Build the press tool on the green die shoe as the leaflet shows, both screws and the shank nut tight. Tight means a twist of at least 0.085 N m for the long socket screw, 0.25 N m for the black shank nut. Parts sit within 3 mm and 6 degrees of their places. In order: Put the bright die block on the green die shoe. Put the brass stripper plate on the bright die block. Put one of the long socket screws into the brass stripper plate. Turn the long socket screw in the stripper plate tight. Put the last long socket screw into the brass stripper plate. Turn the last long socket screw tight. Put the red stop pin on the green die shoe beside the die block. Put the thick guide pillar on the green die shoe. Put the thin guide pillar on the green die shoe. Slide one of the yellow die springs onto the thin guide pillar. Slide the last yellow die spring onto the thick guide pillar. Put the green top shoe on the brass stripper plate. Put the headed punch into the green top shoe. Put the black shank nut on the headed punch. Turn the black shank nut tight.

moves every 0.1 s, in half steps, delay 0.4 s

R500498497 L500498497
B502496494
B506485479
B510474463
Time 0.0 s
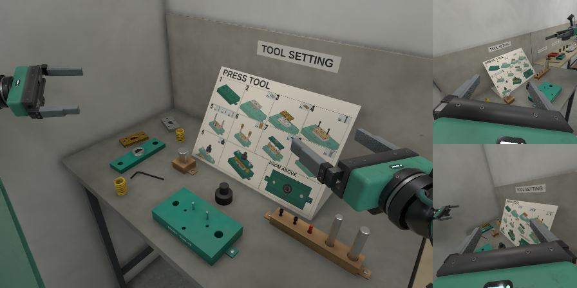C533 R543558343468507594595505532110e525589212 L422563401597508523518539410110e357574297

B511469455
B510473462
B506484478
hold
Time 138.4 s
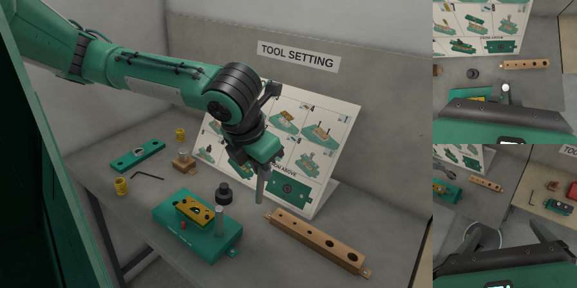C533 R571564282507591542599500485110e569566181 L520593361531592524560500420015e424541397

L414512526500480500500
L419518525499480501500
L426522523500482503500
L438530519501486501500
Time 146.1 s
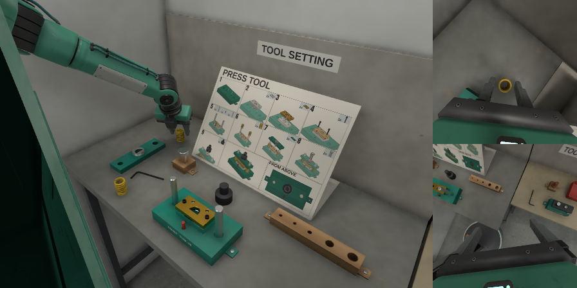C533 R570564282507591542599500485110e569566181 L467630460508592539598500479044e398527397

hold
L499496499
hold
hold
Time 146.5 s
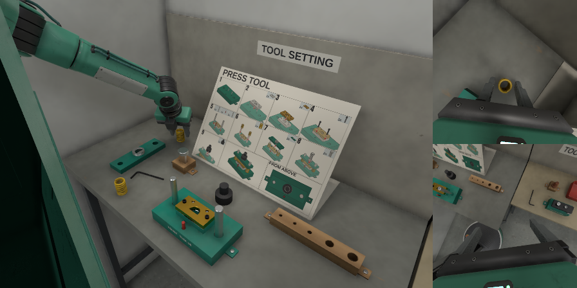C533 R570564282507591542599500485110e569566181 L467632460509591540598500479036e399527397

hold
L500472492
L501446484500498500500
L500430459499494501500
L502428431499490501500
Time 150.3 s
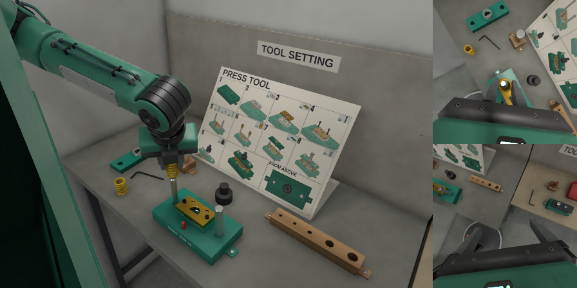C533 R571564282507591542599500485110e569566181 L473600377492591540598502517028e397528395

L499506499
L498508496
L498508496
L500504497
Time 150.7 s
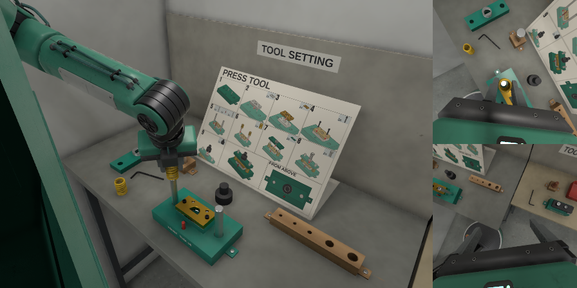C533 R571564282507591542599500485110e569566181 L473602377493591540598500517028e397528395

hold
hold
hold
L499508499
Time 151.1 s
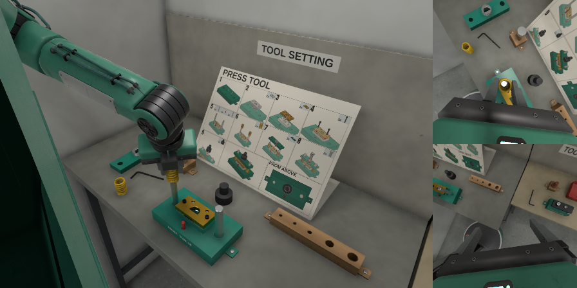C533 R571564282507591542599500485110e569566181 L473604377493591540598500517028e397529395

L497524497
L497538497501500501500
L499544499
L499546499
L497544497
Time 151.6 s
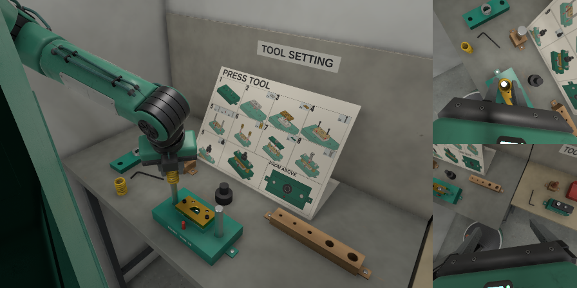C533 R571564282507591542599500485110e569566181 L473606377493591540598500517028e397530395

L498540496501500499500
L499534499
L499528499
L499522499
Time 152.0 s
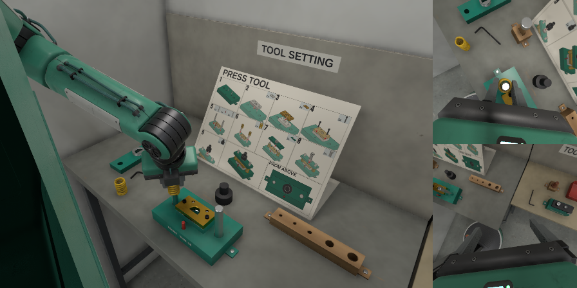C533 R571564282507591542599500485110e569566181 L473616377492591540598501517028e398534393

L500512497
L500504497
hold
hold
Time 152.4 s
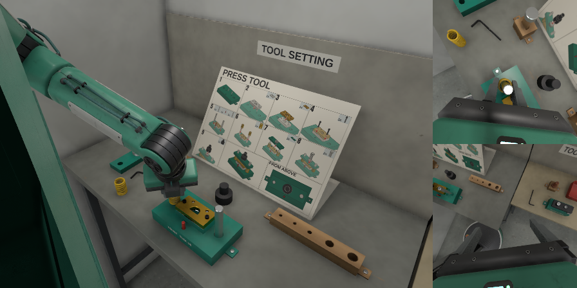C533 R571564282507591542599500485110e569566181 L472623377493591541598500517028e399538391

L499502499500500500511
L499496499
L499474499
L500448497
L494428497500504500500
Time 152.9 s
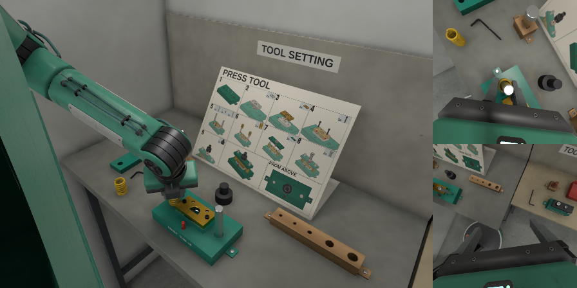C533 R570564282507591542599500485110e569566181 L472623377492591541598500517028e399539391

L487416493500508500500
L470424491499518499503
L453442486497528500505
L443468484497534500500
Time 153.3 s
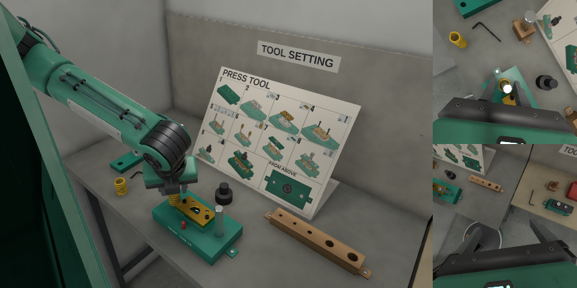C533 R571564282507591542599500485110e569566181 L472619377493591541598500517039e398536392

L443488487497536500500
L443498496497538500500
L442500509499538501504
L443498523499536501500
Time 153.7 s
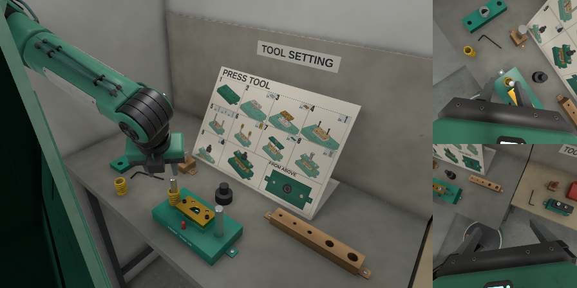C533 R571564282507591542599500485110e569566181 L468604376497591541600500507044e391522395

L441498535497536500500
L439502550496538502500
L441506560496536502504
L448518558497532500500
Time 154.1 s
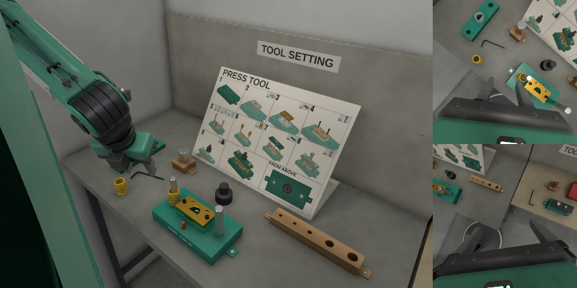C533 R570564282507591542599500485110e569566181 L454602375509592538597500476048e381502394

L453534552499528501500
L467550538500520500500
L482558522500512500500
L490556507500506500500
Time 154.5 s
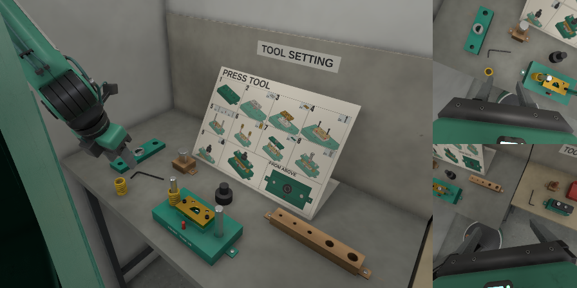C533 R570564282507591542599500485110e569566181 L443602383517593532589500454052e378479391

L494548500
L500526497
hold
hold
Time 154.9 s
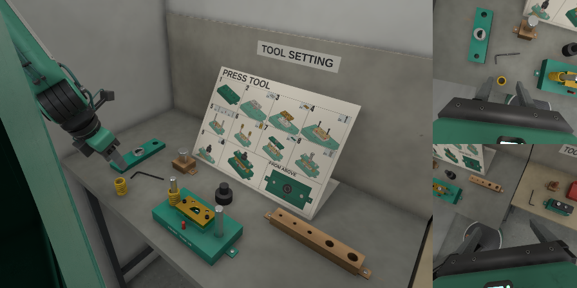C533 R570564282507591542599500485110e569566181 L434611393522594527579499438052e378480391

hold
hold
hold
L497514497
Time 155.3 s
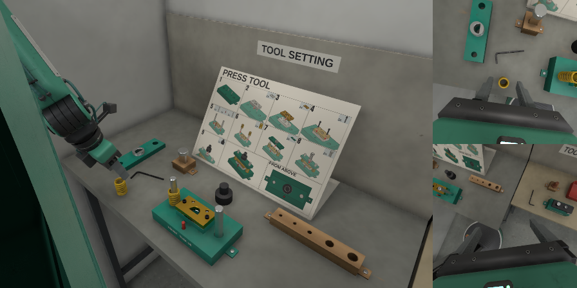C533 R570564282507591542599500485110e569566181 L434620394522594527578500437052e378487392

L497530497501500501493
L497540497
L499540499
L498534496
L498526496
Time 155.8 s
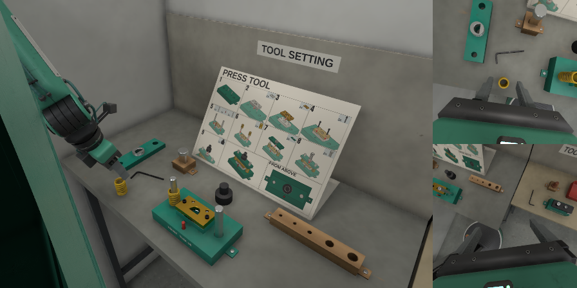C533 R570564282507591542599500485110e569566181 L433621394522594527578500437052e378488392

L500514497
L500504497500500500497
L500498497500500500497
L499496499500500500472
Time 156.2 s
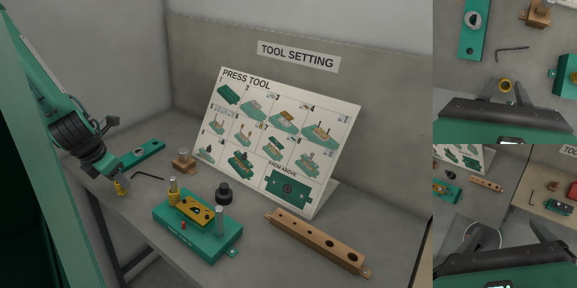C533 R570564282507591542599500485110e569566181 L433630394522594527578500437045e379496393

hold
L500498497
hold
hold
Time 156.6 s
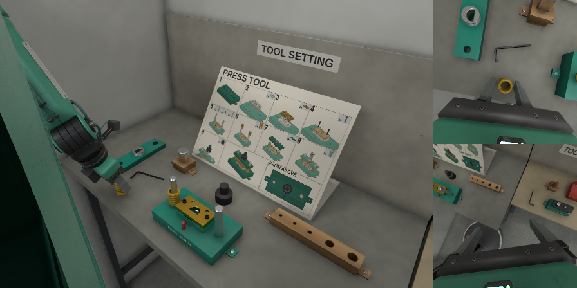C533 R570564282507591542599500485110e569566181 L433632394522594527578500437042e379498393

hold
L500474494
L504448490500504500500
L522430471500512500500
L541424451501518499500
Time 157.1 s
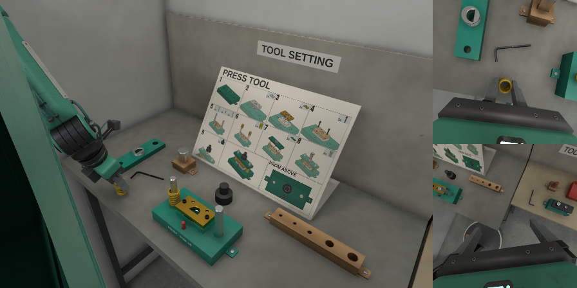C533 R570564282507591542599500485110e569566181 L433632394522594527578500437028e379498393

L555432434501524499500
L563446425500528500500
L569456422500532500500
L570462420500534500500
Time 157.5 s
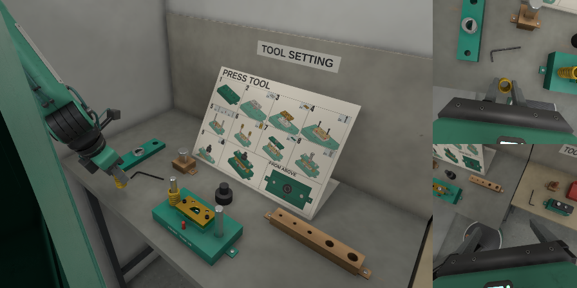C533 R570564282507591542599500485110e569566181 L437621390523594526574500433028e379491393

L574464422500534500500
L579462426500534500500
L583460433500536500500
L585458443501538499500
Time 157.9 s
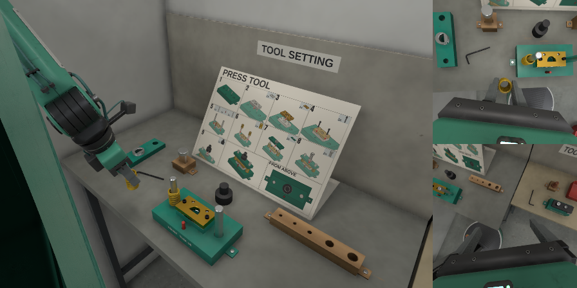C533 R571564282507591542599500485110e569566181 L449611377528594522560500420028e379489393

L587458453501538499500
L587460464500538500500e541568512
L587464472500538500500
L587468478499536499500
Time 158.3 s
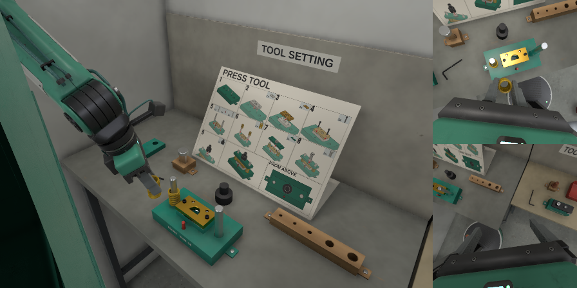C533 R570564282507591542599500485110e569566181 L468602361532594512534500406028e381501394

L582488481499534499500
L570510484501530499500
L545530488501520499500
L520540494500508500500
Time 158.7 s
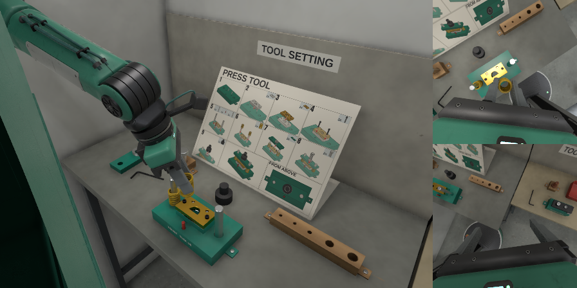C533 R571564282507591542599500485110e569566181 L487594354535594503507500400028e389516396

L503528497
hold
hold
hold
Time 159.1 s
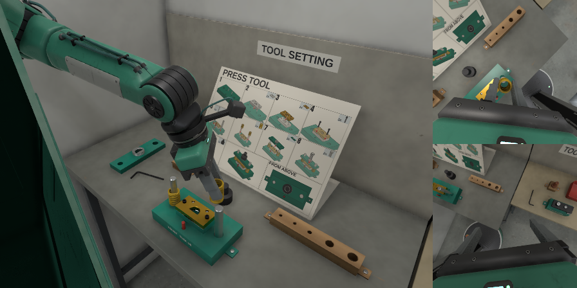C533 R571564282507591542599500485110e569566181 L500598351535594496488500401028e400528397

hold
L500502500
L501506501
L501508501
L501508499
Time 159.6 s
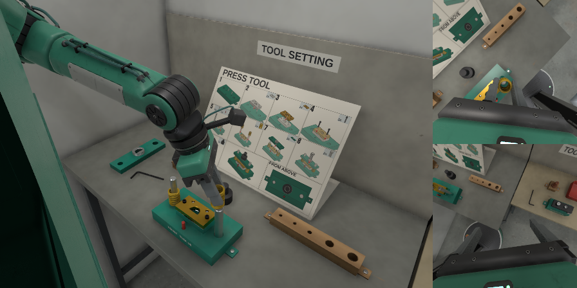C533 R571564282507591542599500485110e569566181 L500600351535594496488500401028e401530396

L500508497
L500510497
L499510499
L499508499501500501500
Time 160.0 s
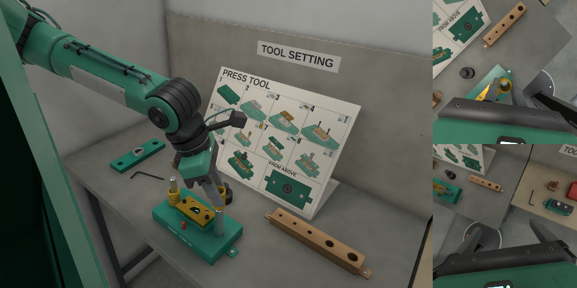C533 R571564282507591542599500485110e569566181 L501602352535594496488500401028e401531396

hold
hold
hold
L499508499
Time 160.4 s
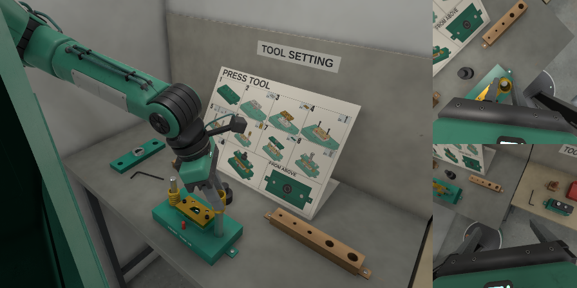C533 R571564282507591542599500485110e569566181 L501604352535594496488500401028e402532396

L499524499
L499536499
L499542499500500500500
L499546499
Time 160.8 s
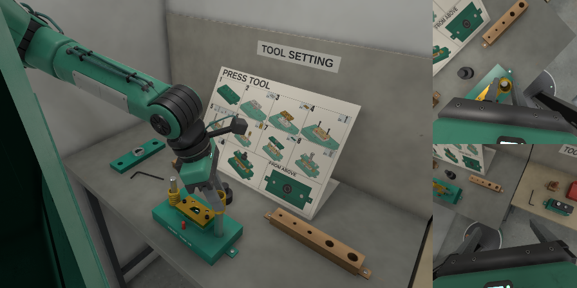C533 R571564282507591542599500485110e569566181 L501605352534594496488500401028e402533396

L499546499
L499540499
L499534499
L499528499
